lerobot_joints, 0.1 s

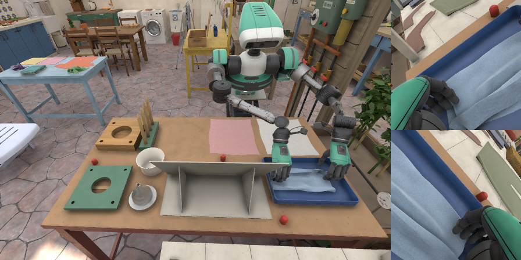R joints 98 3 -90 53 -128 67 -128, 709 16 28, 2 -14 -99, 100 6 1, 62, tips 15 8 124, 21 85 126, 4 85 125, -13 85 122, -28 88 109. L joints 76 40 -53 74 59 -63 21, 700 219 28, -2 -13 -99, -99 13 0, 62, tips 15 -8 124, 21 -85 125, 4 -84 125, -13 -86 121, -28 -85 110. Torso joints 162. Base. Camera 1224 -306 696, -77 -4 -63, -2 100 -3
{"right_j1.pos": 98.4, "right_j2.pos": 3.2, "right_j3.pos": -90.2, "right_j4.pos": 52.9, "right_j5.pos": -127.8, "right_j6.pos": 67.4, "right_j7.pos": -128.4, "right_grip.pos": 64, "right_thumb_x.pos": 15.1, "right_thumb_y.pos": 8.3, "right_thumb_z.pos": 124.3, "right_index_x.pos": 20.7, "right_index_y.pos": 85.2, "right_index_z.pos": 125.7, "right_middle_x.pos": 3.7, "right_middle_y.pos": 85.1, "right_middle_z.pos": 125.3, "right_ring_x.pos": -12.6, "right_ring_y.pos": 85.3, "right_ring_z.pos": 121.5, "right_little_x.pos": -28.2, "right_little_y.pos": 88.4, "right_little_z.pos": 108.8, "left_j1.pos": 75.6, "left_j2.pos": 39.5, "left_j3.pos": -53.4, "left_j4.pos": 74.1, "left_j5.pos": 59.3, "left_j6.pos": -63.1, "left_j7.pos": 21.0, "left_grip.pos": 64, "left_thumb_x.pos": 14.9, "left_thumb_y.pos": -8.1, "left_thumb_z.pos": 124.1, "left_index_x.pos": 20.9, "left_index_y.pos": -85.1, "left_index_z.pos": 125.0, "left_middle_x.pos": 3.9, "left_middle_y.pos": -84.3, "left_middle_z.pos": 125.1, "left_ring_x.pos": -12.8, "left_ring_y.pos": -85.6, "left_ring_z.pos": 121.4, "left_little_x.pos": -27.7, "left_little_y.pos": -85.3, "left_little_z.pos": 109.9, "t1.pos": 162.0, "forward.pos": 0.0, "left.pos": 0.0, "turn_left.pos": 0.0}

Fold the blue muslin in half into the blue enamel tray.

{"right_j1.pos": 98.4, "right_j2.pos": 3.6, "right_j3.pos": -90.3, "right_j4.pos": 53.7, "right_j5.pos": -127.9, "right_j6.pos": 67.6, "right_j7.pos": -128.0, "right_grip.pos": 65, "right_thumb_x.pos": 15.2, "right_thumb_y.pos": 8.2, "right_thumb_z.pos": 124.3, "right_index_x.pos": 20.7, "right_index_y.pos": 85.0, "right_index_z.pos": 125.5, "right_middle_x.pos": 3.7, "right_middle_y.pos": 85.5, "right_middle_z.pos": 125.2, "right_ring_x.pos": -12.6, "right_ring_y.pos": 85.8, "right_ring_z.pos": 121.4, "right_little_x.pos": -27.4, "right_little_y.pos": 88.1, "right_little_z.pos": 108.9, "left_j1.pos": 75.4, "left_j2.pos": 39.8, "left_j3.pos": -53.3, "left_j4.pos": 74.6, "left_j5.pos": 59.3, "left_j6.pos": -63.3, "left_j7.pos": 21.2, "left_grip.pos": 65, "left_thumb_x.pos": 15.0, "left_thumb_y.pos": -7.5, "left_thumb_z.pos": 123.9, "left_index_x.pos": 21.4, "left_index_y.pos": -84.7, "left_index_z.pos": 125.2, "left_middle_x.pos": 3.8, "left_middle_y.pos": -85.1, "left_middle_z.pos": 125.0, "left_ring_x.pos": -12.8, "left_ring_y.pos": -86.2, "left_ring_z.pos": 121.2, "left_little_x.pos": -27.8, "left_little_y.pos": -87.5, "left_little_z.pos": 109.3, "t1.pos": 162.1, "forward.pos": 0.0, "left.pos": 0.1, "turn_left.pos": 0.0}
